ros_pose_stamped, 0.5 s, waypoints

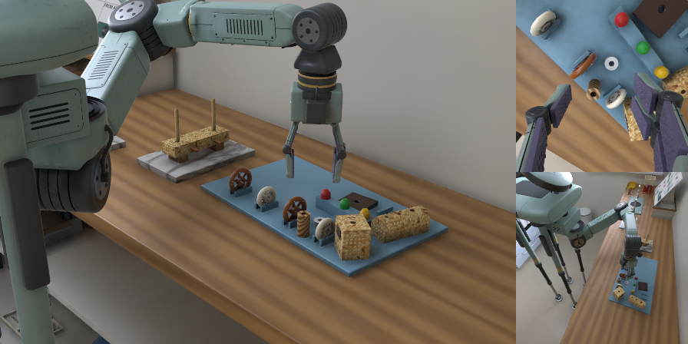R 619 -120 124, 0 0 -100, 74 -67 0, 66. Base. Camera -169 -967 632, 56 72 -41, 79 -62 1
pose: {position: {x: 0.6194, y: -0.1196, z: 0.1236}, orientation: {x: -0.914, y: -0.407, z: 0.000, w: 0.002}}
gripper: {position: 0.0660}
base: {forward: 0.0000, left: 0.0000, turn_left: 0.000}

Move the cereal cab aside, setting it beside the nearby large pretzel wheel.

pose: {position: {x: 0.6132, y: -0.2221, z: 0.0981}, orientation: {x: -0.870, y: -0.494, z: 0.000, w: 0.000}}
